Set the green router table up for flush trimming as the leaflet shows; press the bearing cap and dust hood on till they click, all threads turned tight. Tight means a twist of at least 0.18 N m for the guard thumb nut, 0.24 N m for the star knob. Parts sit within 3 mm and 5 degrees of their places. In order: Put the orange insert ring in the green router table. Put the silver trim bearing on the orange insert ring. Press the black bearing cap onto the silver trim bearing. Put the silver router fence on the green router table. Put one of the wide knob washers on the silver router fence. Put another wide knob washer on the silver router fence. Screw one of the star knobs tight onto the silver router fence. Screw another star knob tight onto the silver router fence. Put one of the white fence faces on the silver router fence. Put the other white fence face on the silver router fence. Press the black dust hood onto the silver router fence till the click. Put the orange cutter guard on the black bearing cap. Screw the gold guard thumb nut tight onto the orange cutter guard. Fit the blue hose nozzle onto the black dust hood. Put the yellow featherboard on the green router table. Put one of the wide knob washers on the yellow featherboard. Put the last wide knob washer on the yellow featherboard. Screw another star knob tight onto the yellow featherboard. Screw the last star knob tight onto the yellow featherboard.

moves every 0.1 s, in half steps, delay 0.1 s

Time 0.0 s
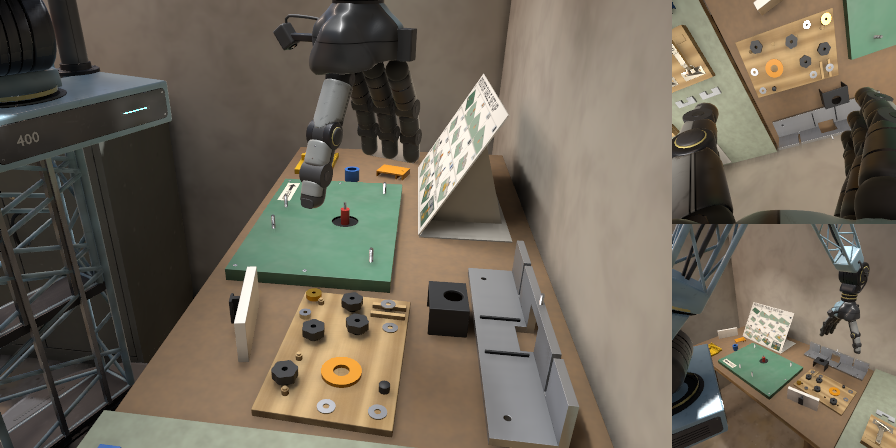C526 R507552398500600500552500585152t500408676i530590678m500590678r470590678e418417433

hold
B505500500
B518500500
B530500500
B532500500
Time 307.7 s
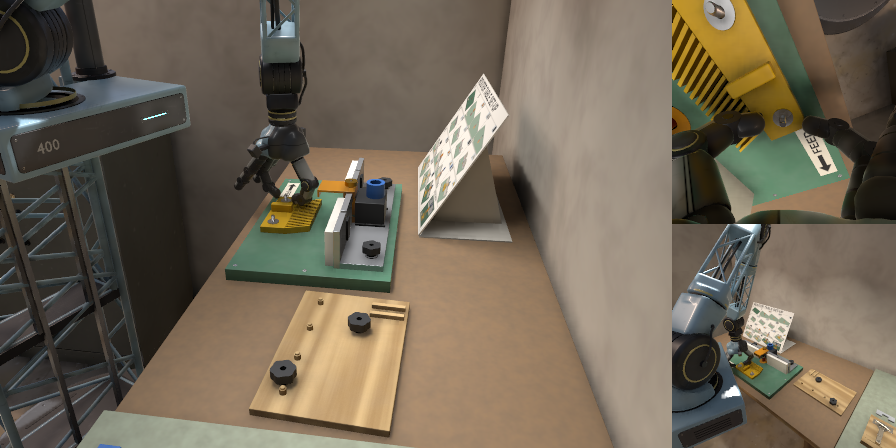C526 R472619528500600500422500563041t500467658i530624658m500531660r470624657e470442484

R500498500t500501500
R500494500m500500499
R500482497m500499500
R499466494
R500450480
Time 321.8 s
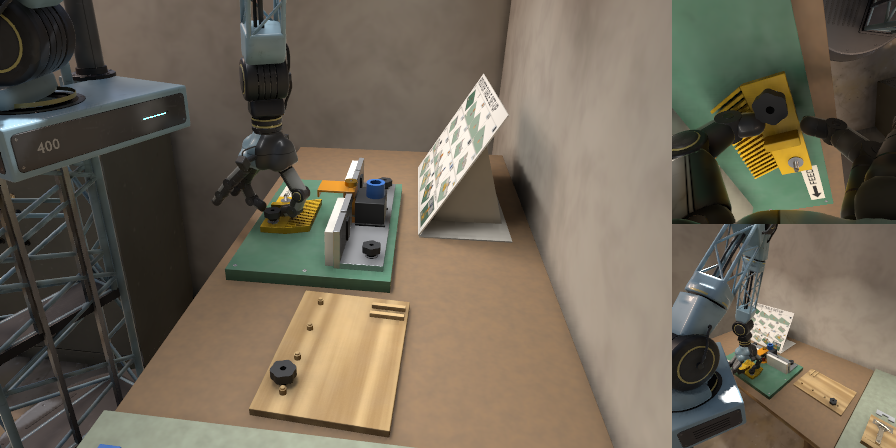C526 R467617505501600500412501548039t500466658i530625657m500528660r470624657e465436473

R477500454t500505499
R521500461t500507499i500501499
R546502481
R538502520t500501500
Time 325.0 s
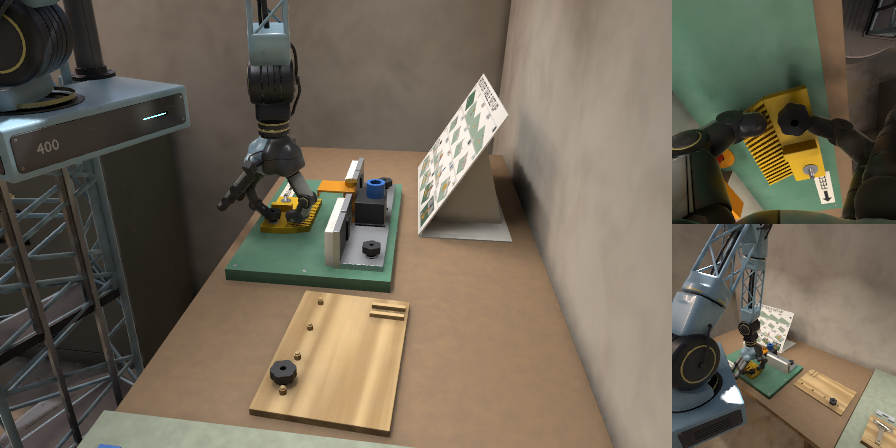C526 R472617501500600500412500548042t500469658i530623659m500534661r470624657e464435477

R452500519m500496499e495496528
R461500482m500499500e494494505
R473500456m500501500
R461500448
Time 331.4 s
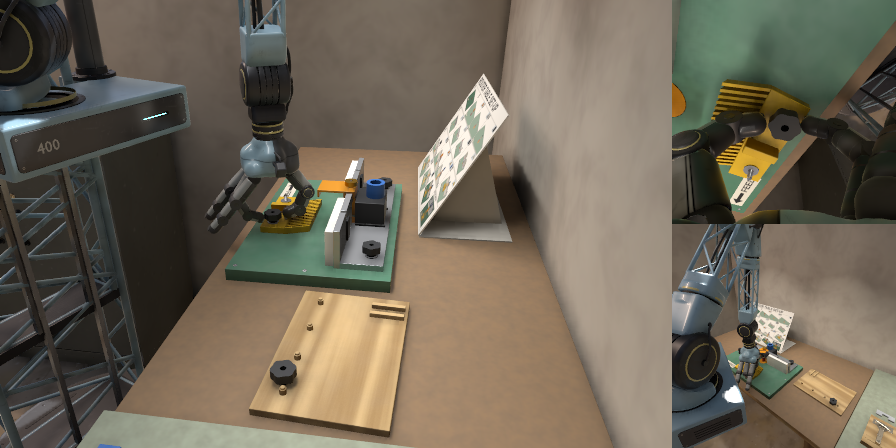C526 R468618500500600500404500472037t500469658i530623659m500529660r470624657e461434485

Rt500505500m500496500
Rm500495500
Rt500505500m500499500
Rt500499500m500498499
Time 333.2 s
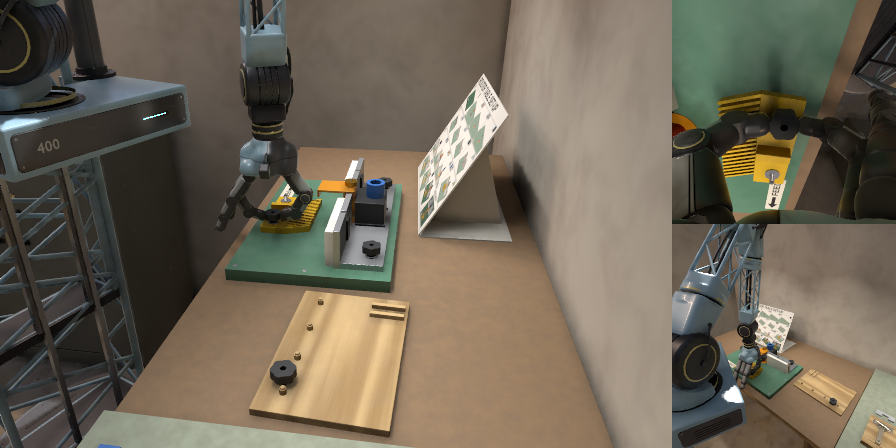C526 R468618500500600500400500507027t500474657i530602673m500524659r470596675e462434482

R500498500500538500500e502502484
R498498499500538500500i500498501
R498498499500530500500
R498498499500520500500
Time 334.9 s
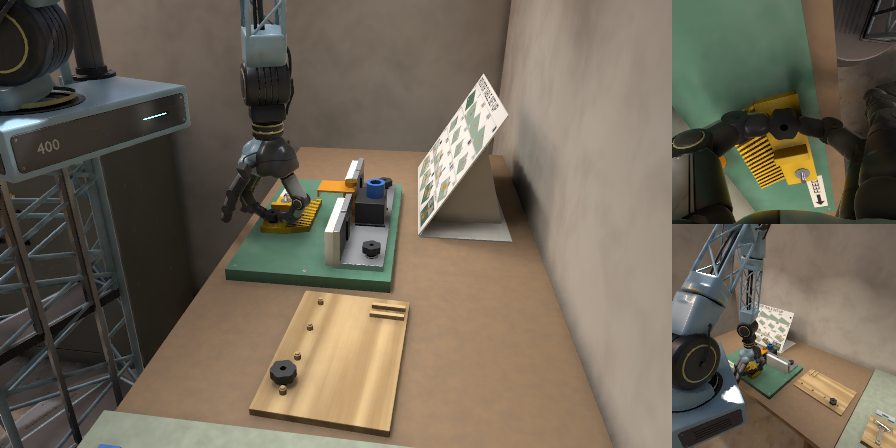C526 R468618500500600500411500546027t500474657i530598675m500524659r470595676e463435480

Rt500504498m500493498
Rt500499500i500501500m500499500
Ri500501500m500501500
hold
Rt500499500
Rt500497500m500502500
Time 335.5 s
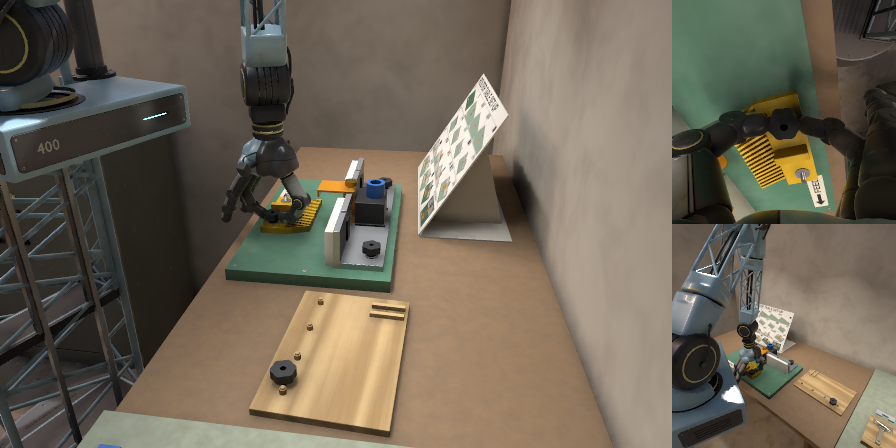C526 R468618500500600500412500547031t500472657i530598675m500526660r470595676e463434479

Rt500494501i500508495m500506500r500510495
Rt500493501i500514491m500506500r500517491
Rt500496500i500520487m500504500r500517491
Rt500499500i500516489m500501500r500516489
Ri500513490r500514489
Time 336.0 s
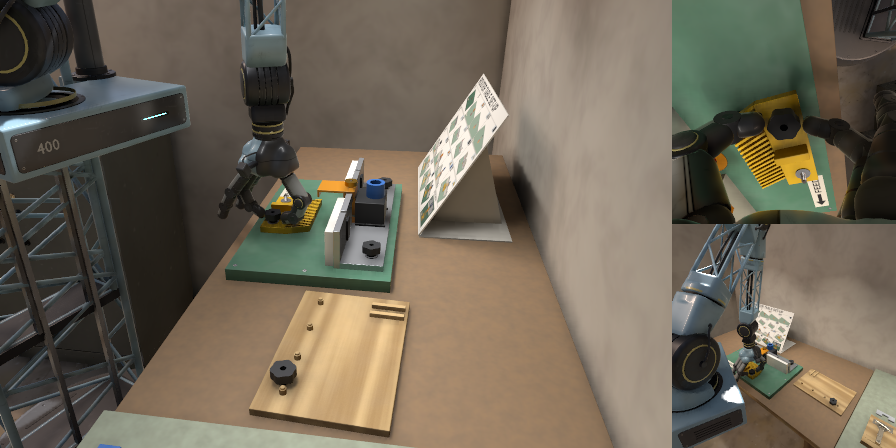C526 R468618500500600500412500547042t500466658i530611668m500531660r470609669e463435480

Rr500511491
Ri500505496r500508494
R498498499
R498496499
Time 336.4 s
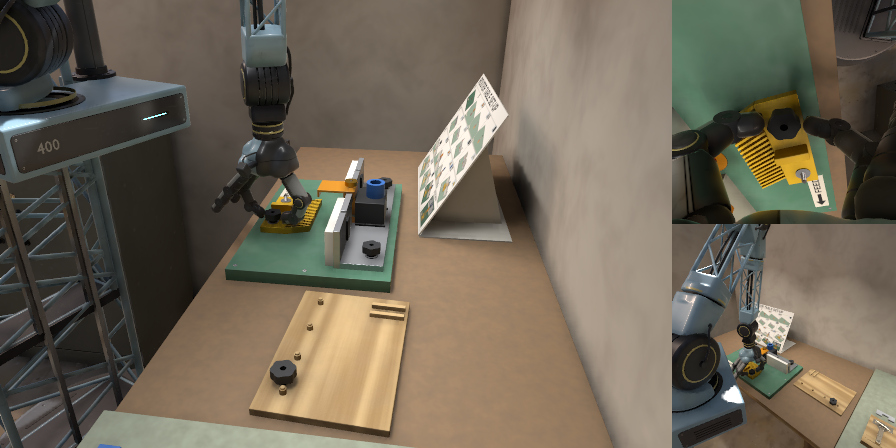C526 R468618500500600500412500547042t500466658i530623658m500531660r470623658e463435479

R500490500
R501474496500502500500
R502460487500506500500
R503454458500520500500e459462444
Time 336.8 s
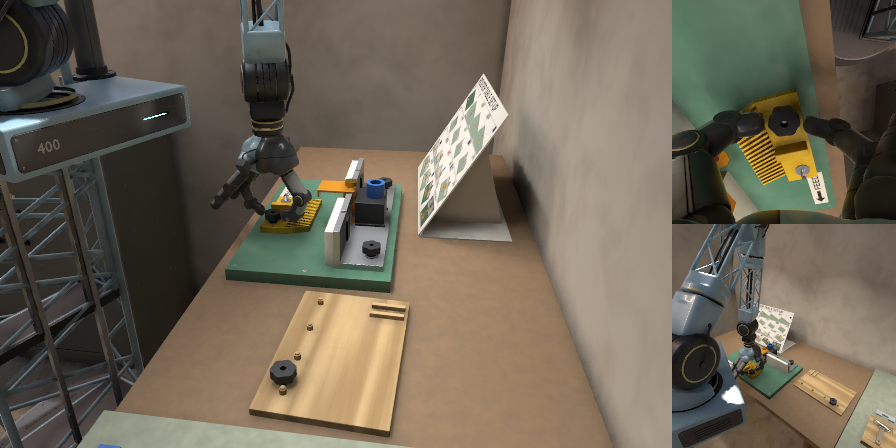C526 R468615500500600500412500548042t500466658i530625657m500531660r470625657e461432478

R508458427500536500500e452460443
R509468408500546500500e459470434
R512480398500552500500
R513490393500554500500
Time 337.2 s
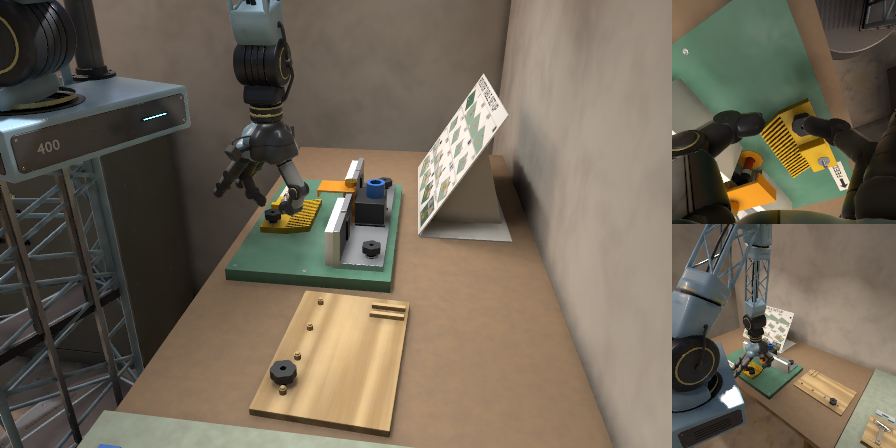C526 R470606487500600500425500566042t500466658i530625657m500531660r470625657e452425465

R513494393500554500500
R512498395500552500500
R513500393500552500500
R513500393500554500500
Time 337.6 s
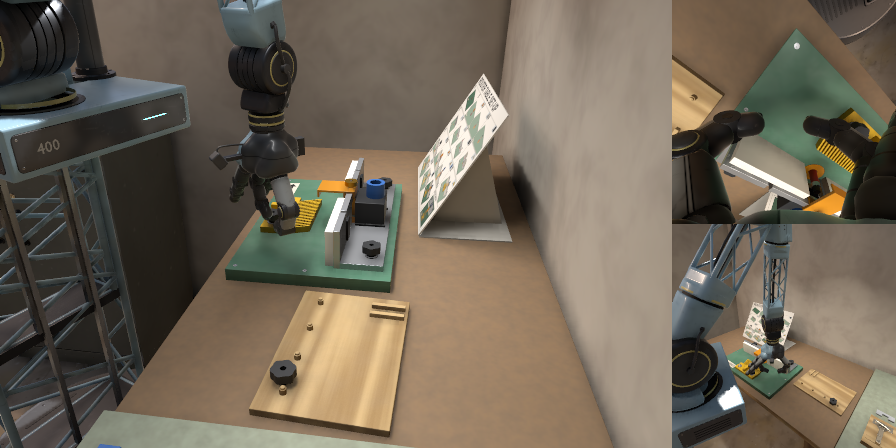C526 R473605464500600500457500590042t500466658i530625657m500531660r470625657e448423448

R512500395497554500500
R513500393497554500500
R512500395500552500500
R513500393500552500500
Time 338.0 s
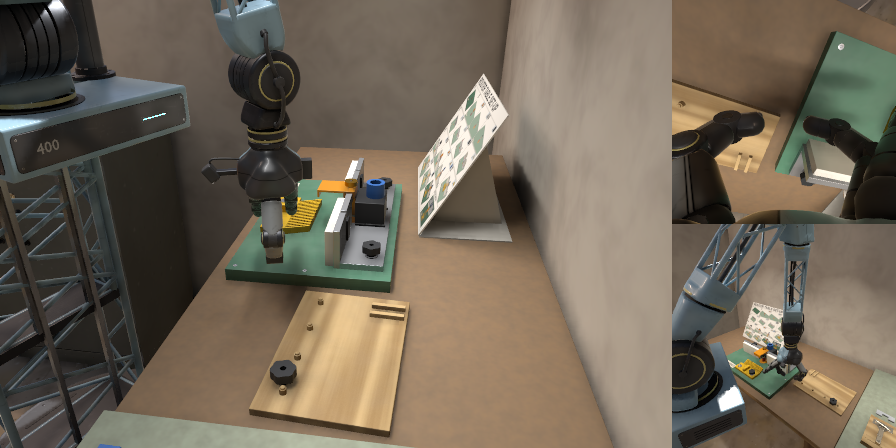C526 R476605442500600500495500600042t500466658i530625657m500531660r470625657e443425433

R511500392498554499500
R513502396498554499500
R513504396498552499500
R513510393500552500500
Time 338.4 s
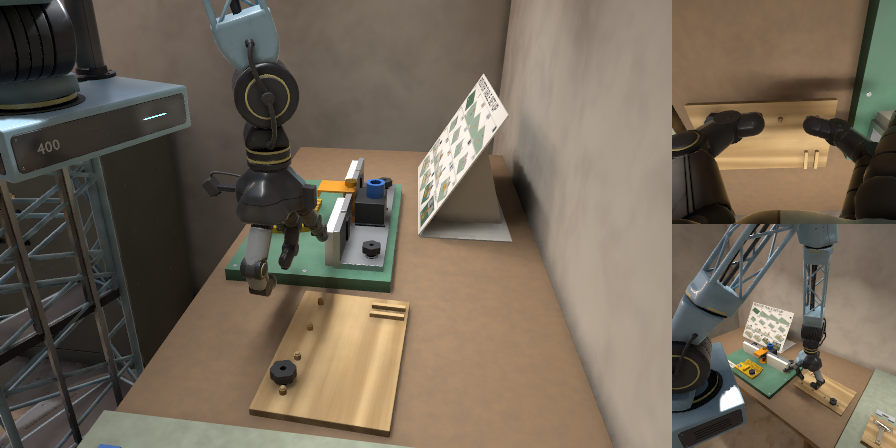C526 R479605419500600500534500594042t500466658i530625657m500531660r470625657e438427419

R513518396500552500500
R511530402497550500500
R510542414497544500500
R506546443498528499500
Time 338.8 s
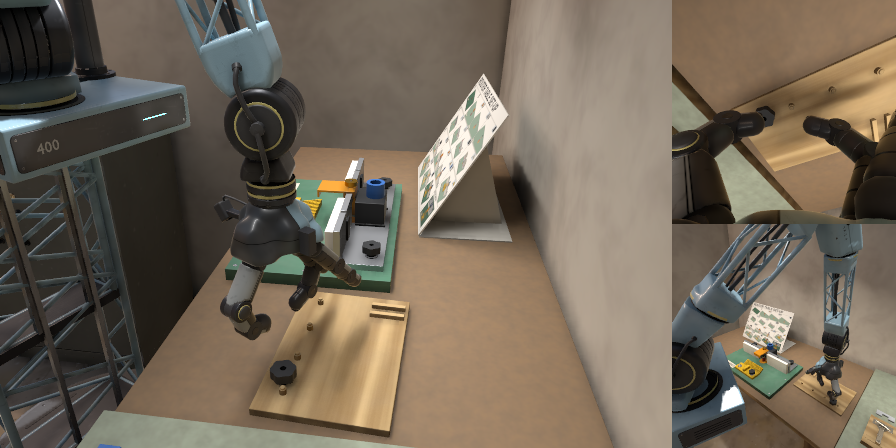C526 R482609397500600500567500574042t500466658i530625657m500531660r470625657e437433408

R502542470498514499500
R501526491
R501512498
R501504498498500499500
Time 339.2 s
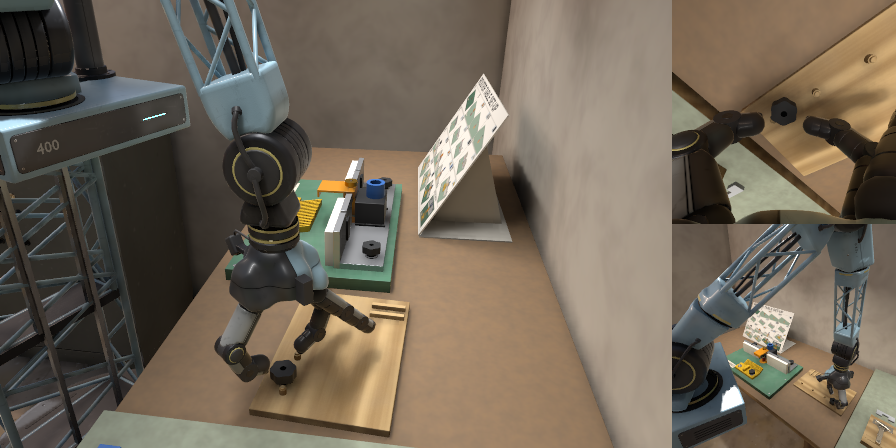C526 R483618389500600500577500564042t500466658i530624657m500531660r470625657e442441402

hold
R500500503500500500500
hold
R500500500t500501500m500499500
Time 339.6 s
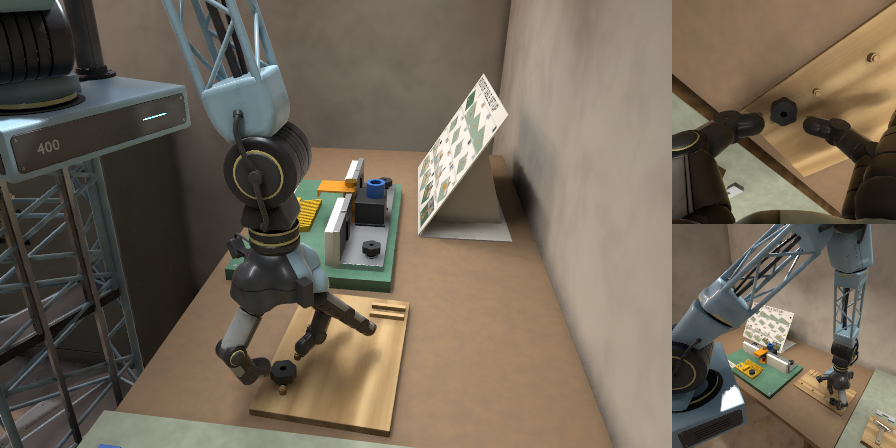C526 R483618389500600500577500564042t500466658i530624657m500531660r470625657e442441403

R500510500
R500520500
R500526500502500501500
R500526500
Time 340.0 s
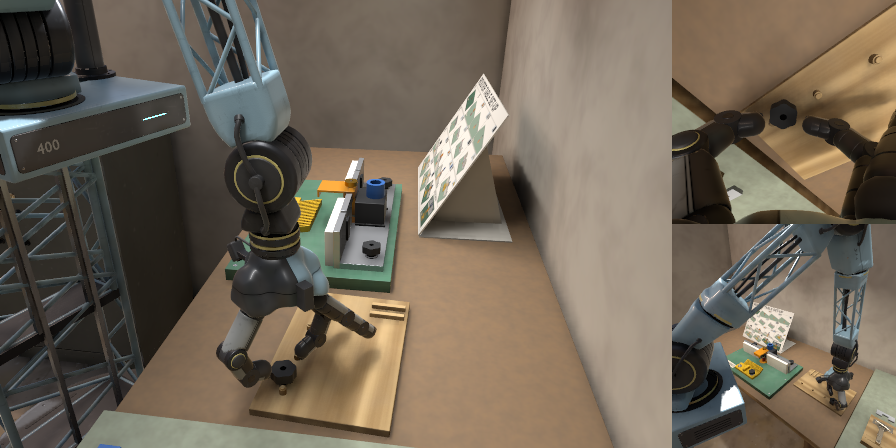C526 R483620389500600500577500564040t500467658i530624657m500531660r470625657e444442402

R500520500
R500514503
hold
hold
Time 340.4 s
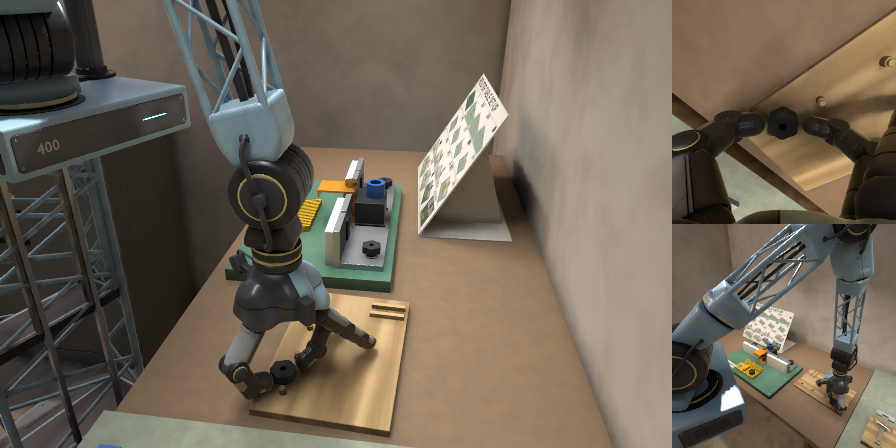C526 R483625389499600500577500564040t500467658i530624657m500530660r470625657e446446401

hold
Rt500504500m500497500
Rt500505500m500495500
Rt500505500
Rt500504500m500495500
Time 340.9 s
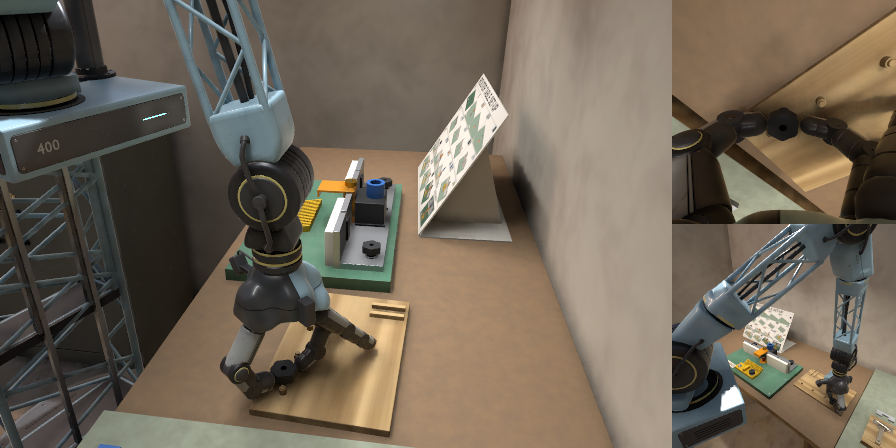C526 R483625389500600500577500564034t500470658i530624657m500527660r470625657e446446401

Rm500495500
Rt500499499m500498499
Rt500501498i500497503m500496498r500497503
Rt500503497i500492507m500493496r500492507
Ri500491507m500494497r500491508
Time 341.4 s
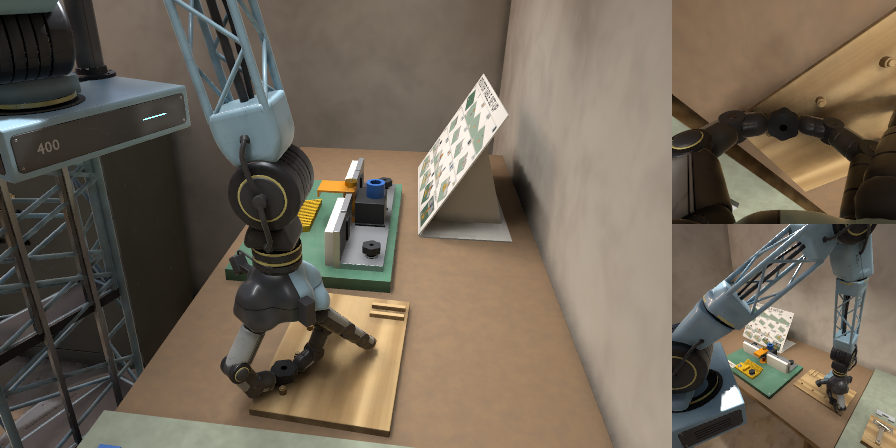C526 R483625389500600500577500564031t500471658i530624658m500525660r470624657e446446401

Rt500505499i500490508m500493498r500491507
R500498500i500492506r500491507
R498494499i500492505r500492505
R498490499m500492497r500492505
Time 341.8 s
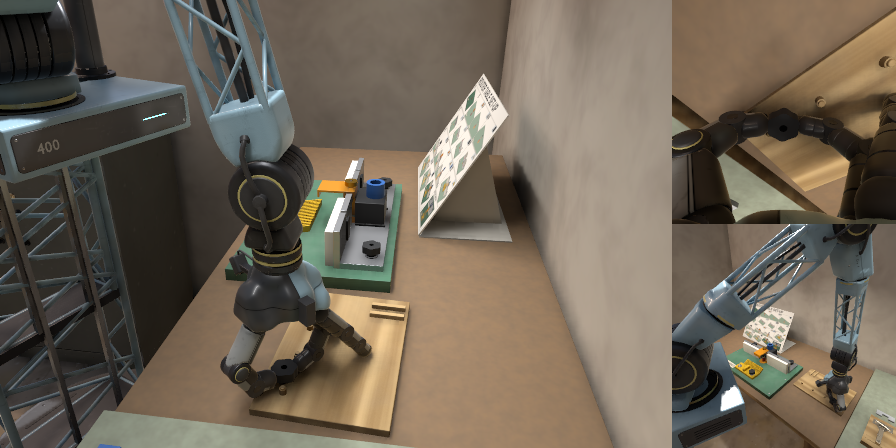C526 R483625389500600500577500564029t500472657i530614666m500524660r470615666e446446401

R500484500i500494504
R500474503500498500500i500492505r500493504
R497462508500494500500i500492505r500492504
R491450526500484500500i500496502r500493504
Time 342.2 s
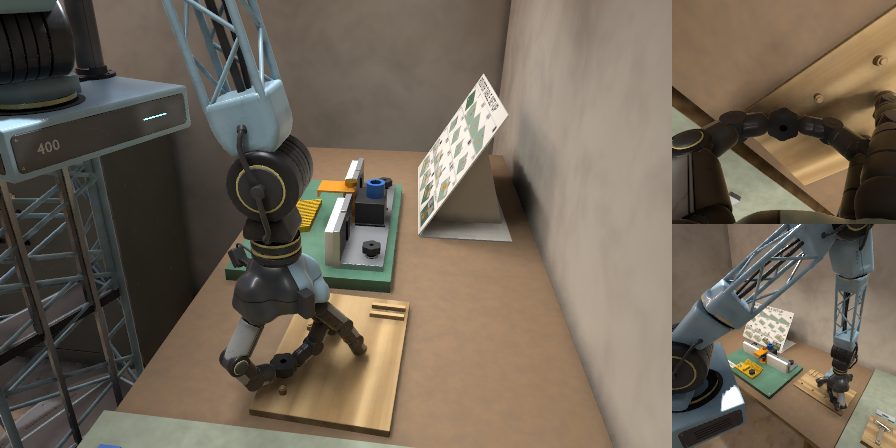C526 R483621389500600500577500564029t500472658i530606671m500524660r470606671e444443401

R482446556500470500500i500498501r500494503
R474454580500458500500i500499500r500495502
R470466597500448500500i500497501
R471480602500444500500r500497501
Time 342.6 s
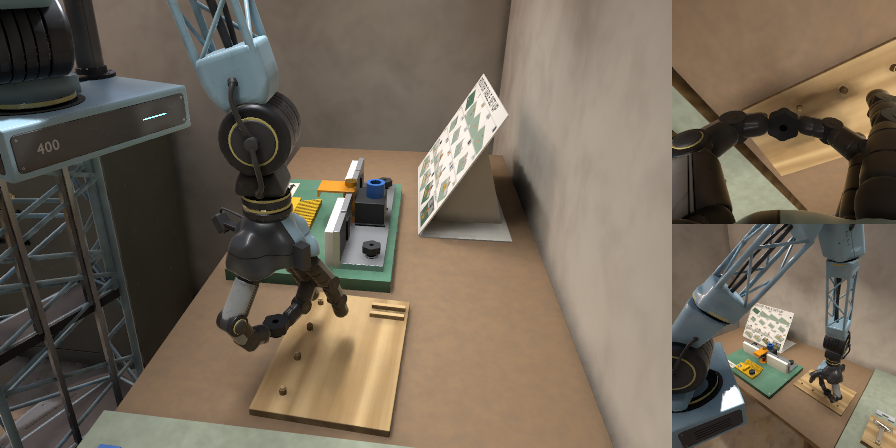C526 R479611400500600500562500578029t500472658i530601674m500524660r470598675e438433408

R473490606500442500500i500496501
R476494608500442503500i500496502
R479498608500442503500
R479500608502442501500
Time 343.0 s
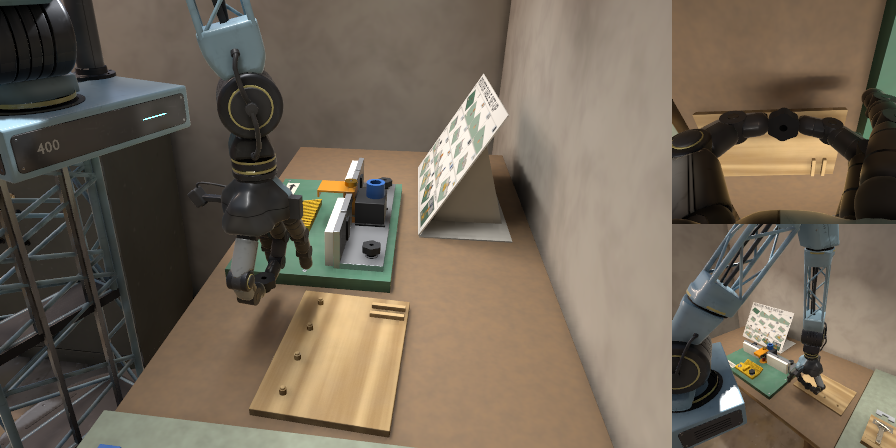C526 R473608422500600500525500597029t500472658i530596675m500524660r470595676e440427422

R481500609501442498500e527490569
R483498609500442500500e524492562
R485500610502442501500e523498551
R491502609502442501500e523500551
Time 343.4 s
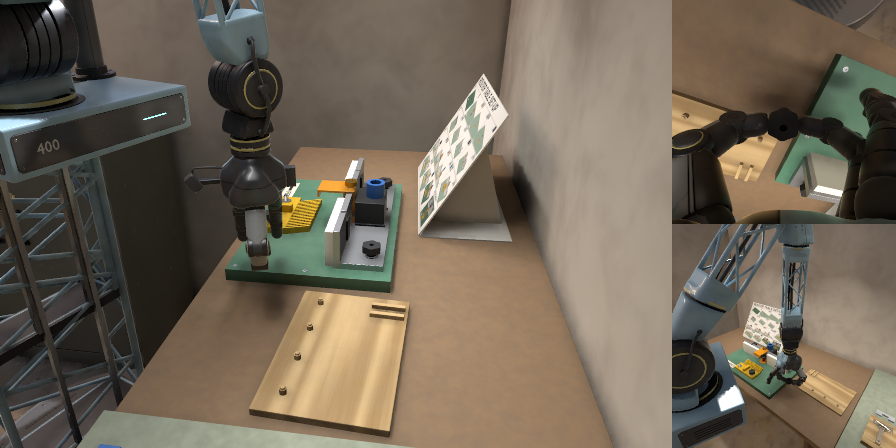C526 R469607445500600499481501598029t500472658i530595677m500524660r470595676e446425437

R491502609502442501500e524502559
R494500611500442500500e523502564
R496500608500440500500e522504558
R499500608503440500500
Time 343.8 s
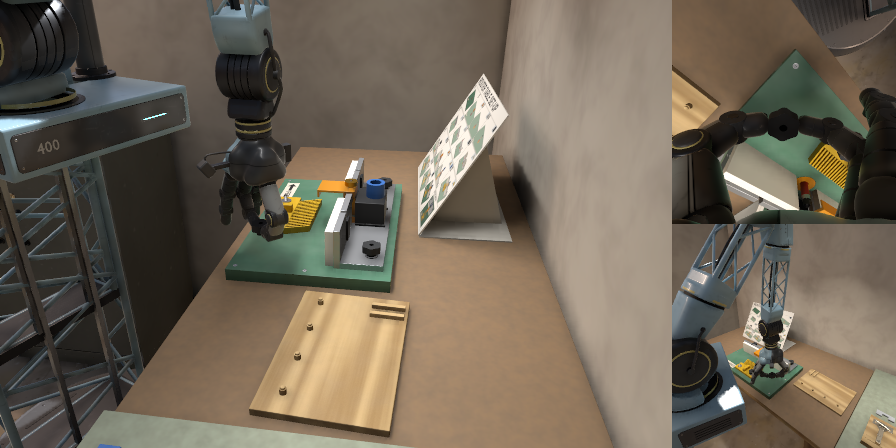C526 R467607468500600499442501581029t500472658i530595677m500524660r470595676e450425451

R503500608503442500500
R505500610502442501500
R508500609502442501500
R511500609502442501500
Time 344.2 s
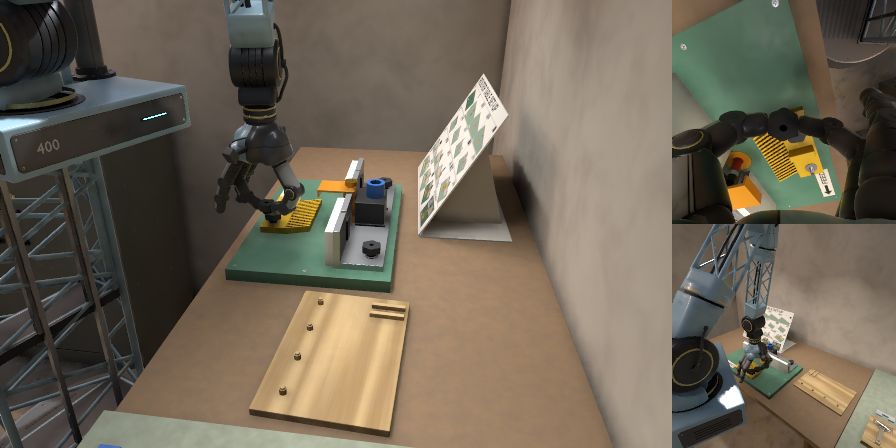C526 R467607492500600499413500549029t500472658i530595677m500524660r470595676e455427460

R513500608503442500500
R515504607503444500500
R518506604501446498500
R516512590501452498500
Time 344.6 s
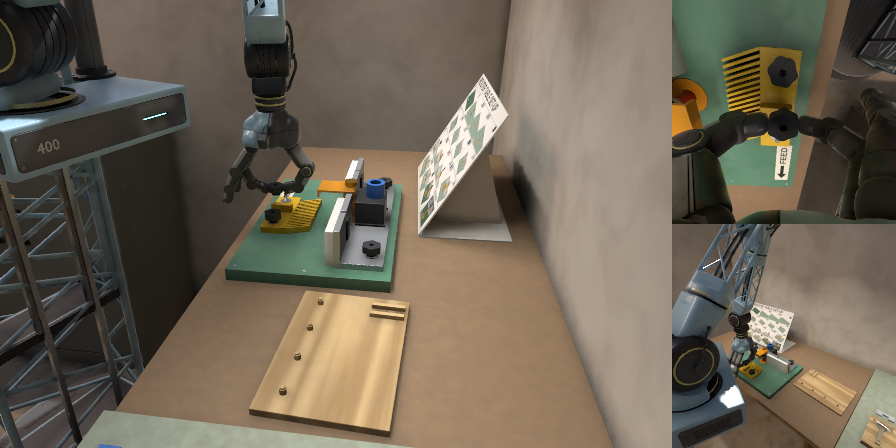C526 R469608515500600500400500508029t500472658i530595677m500524660r470595676e462433466

R511518567503466500500
R508518537503480500500
R505508514
hold
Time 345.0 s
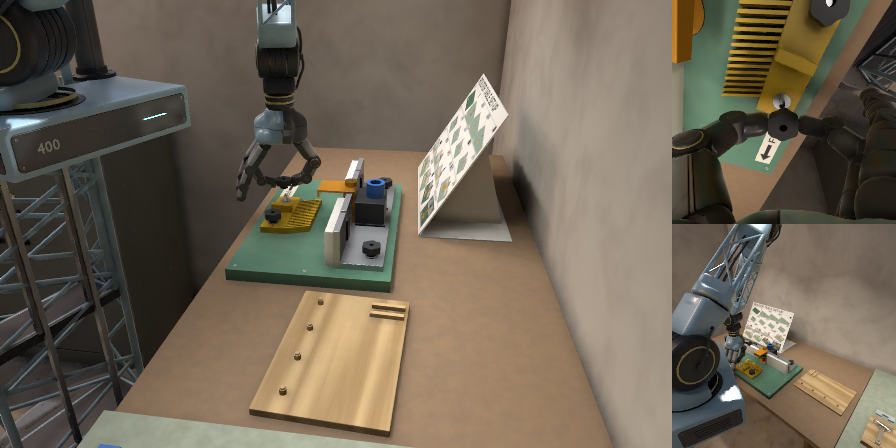C526 R471611529500600500402500481029t500472658i530595677m500524660r470595676e470441472

hold
hold
hold
R498500499
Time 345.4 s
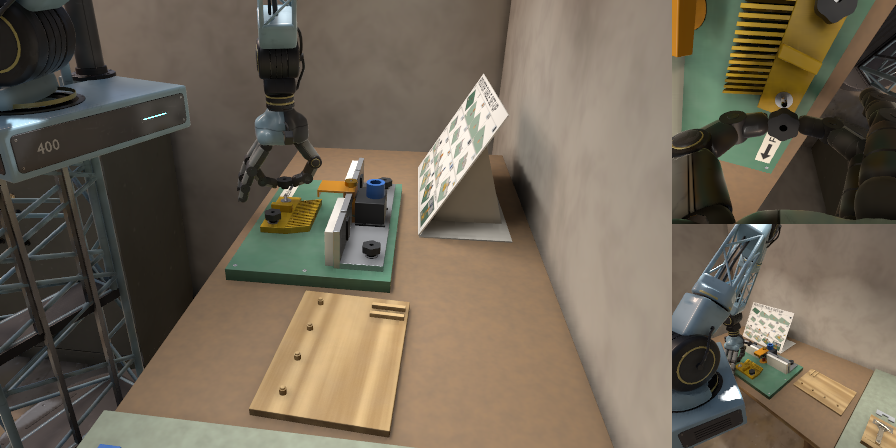C526 R472611530500600501402500480029t500472658i530595677m500524660r470595676e470441473

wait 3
R501500498
R501500496
R501502491
R500504490
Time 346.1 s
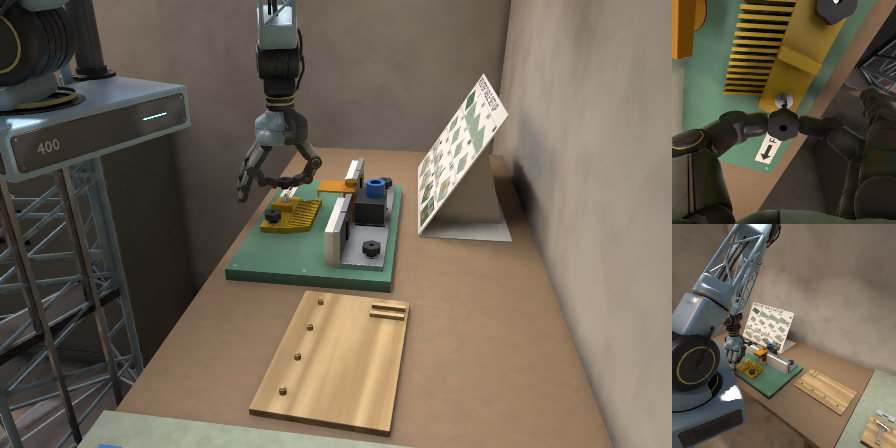C526 R472611529500600501402500481029t500472658i530595677m500524660r470595676e470441473

R501506491
R501506491
R502508494
R501510496
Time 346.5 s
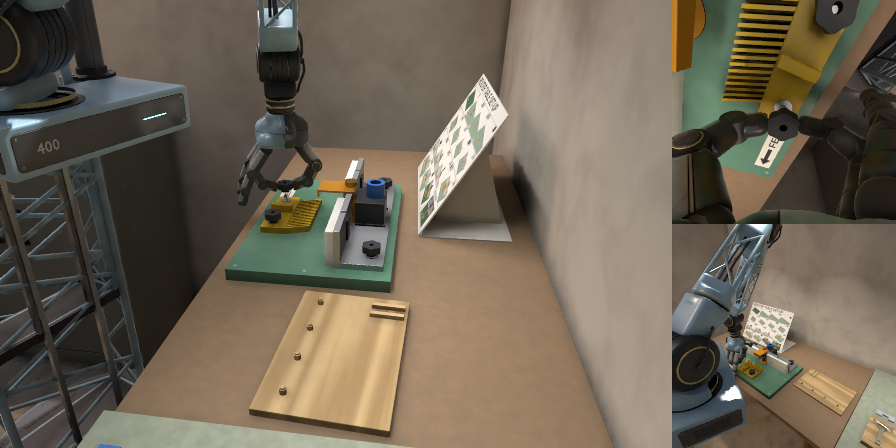C526 R472613527500600501402500481029t500472658i530595677m500524660r470595676e470441472

R500510500
R500510500
R500510500
R500512500
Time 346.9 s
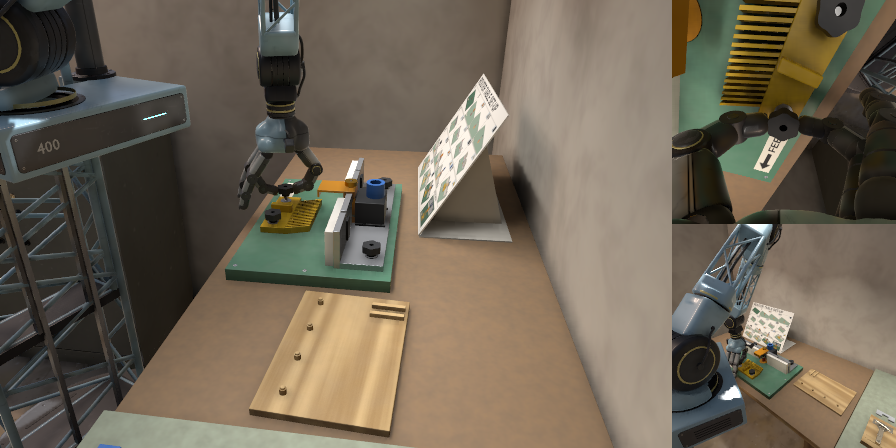C526 R472615527500600501402500481029t500472658i530595677m500524660r470595676e471443473

R498510499
hold
hold
hold
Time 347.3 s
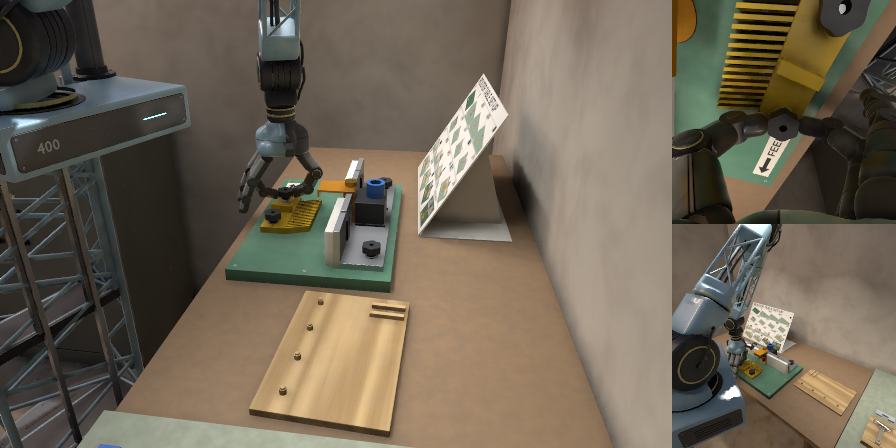C526 R472617527500600501402500481029t500472658i530595677m500524659r470595676e472444474

Rt500503499m500495498
Rt500501500m500499500
Rt500499500m500501500
hold
Rt500499500m500501500
Rt500499500m500501500
Rt500497500m500503500
Rt500496500
hold
Rt500499500i500511494r500511494
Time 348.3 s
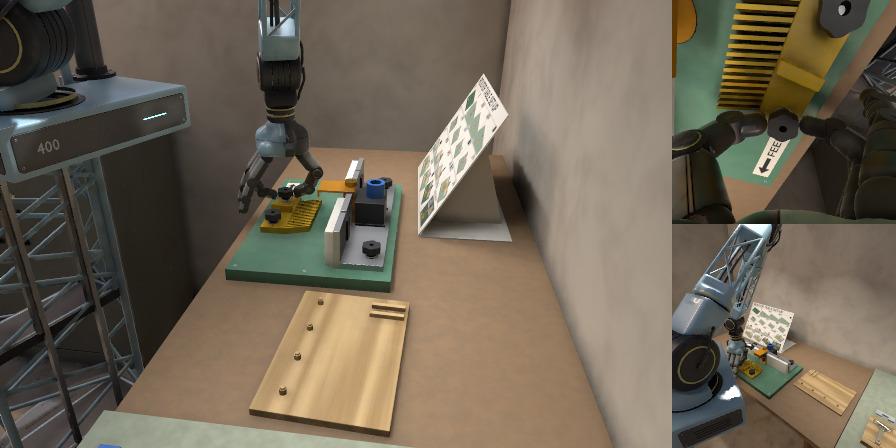C526 R472617527500600501402500481036t500469658i530595677m500528660r470595676e472444474

R496500499t500501500i500517491r500517491
R487498498499500502500i500517490r500517490
R481498489497500500500i500516489m500501500r500516489
R483498468i500512491r500513491
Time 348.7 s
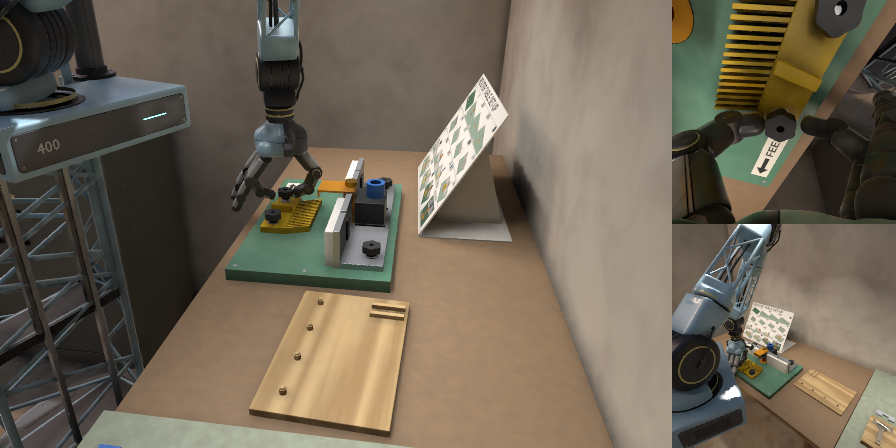C526 R471617527500600500402500481038t500467658i530609669m500529660r470610668e472444474

R499500460t500504499i500510492
R534500477t500506499i500505496
R551500507t500505499
R524502535t500501500i500502498r500501499
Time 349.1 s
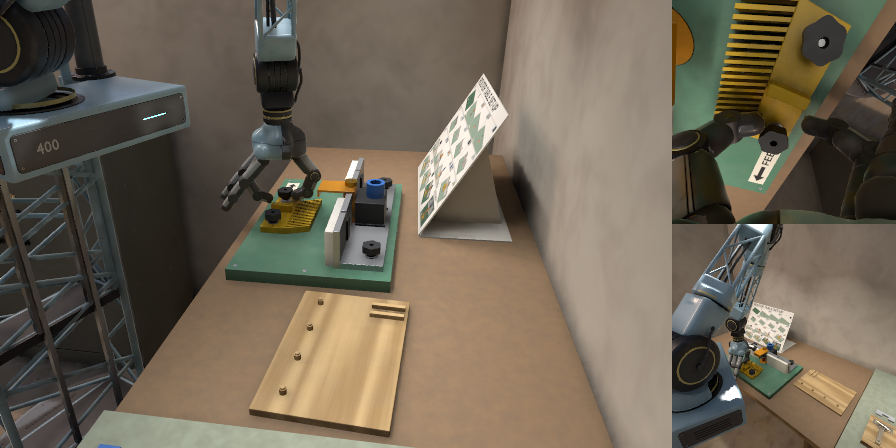C526 R473616521500600500402500480038t500468658i530622660m500529660r470622659e471443471

R494502550i500502498r500502498
R493498561m500498500
R491500553m500495499r500501499
R462500522m500493499
